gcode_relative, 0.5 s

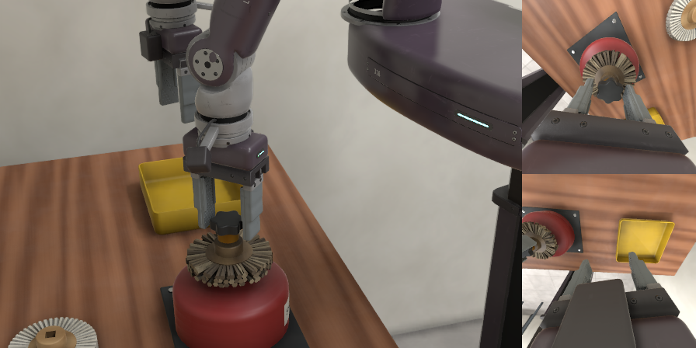R 294 -376 243, -1 1 -100, 0 -100 -1, 70. L 326 -160 164, 0 -1 -100, 55 -84 0, 55. Base. Camera 694 602 674, -42 -78 -46, -87 49 -2

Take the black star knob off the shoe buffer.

T2 G91 G1 X0.0 Y0.0 Z-0.1 A0.3 B-0.5 C-53.6 S54.7
